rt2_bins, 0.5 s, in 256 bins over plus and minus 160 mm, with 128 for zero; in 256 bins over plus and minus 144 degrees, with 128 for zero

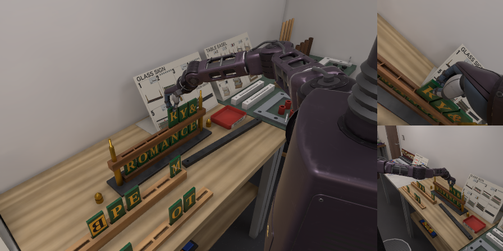R 534 -495 208, 5 -2 -100, 95 -32 5, 4, tips 12 31 105, 19 47 106, 5 47 105, -8 36 47, -18 35 43. Base. Camera 142 265 729, 32 -75 -58, -92 -38 -1

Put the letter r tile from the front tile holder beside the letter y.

0 128 128 115 128 128 128 255 128 128 128 128 128 128 128 128 128 128 128 128 128 128 128 128 128 128
